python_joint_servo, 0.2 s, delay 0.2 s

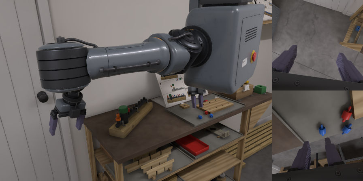R joints 83 78 -122 115 -59 3 -24, 250 -372 93, -25 24 -94, -56 -82 -6, 35. L joints 123 82 -130 127 -75 -19 -58, 406 433 269, 31 15 -94, -15 -97 -21, 94. Torso joints 756. Base. Camera -290 824 692, 61 -71 -36, -77 -64 -5
right.servo_j([1.455, 1.366, -2.137, 2.002, -1.030, 0.058, -0.421])
right.gripper.move(0.035)
left.servo_j([2.154, 1.427, -2.261, 2.215, -1.311, -0.334, -1.011])
left.gripper.move(0.094)
torso.move(0.756)
base.move(0.000, 0.000, 0.000)

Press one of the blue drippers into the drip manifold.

right.servo_j([1.397, 1.333, -2.154, 1.963, -1.004, 0.019, -0.370])
left.servo_j([2.153, 1.426, -2.262, 2.215, -1.310, -0.335, -1.010])
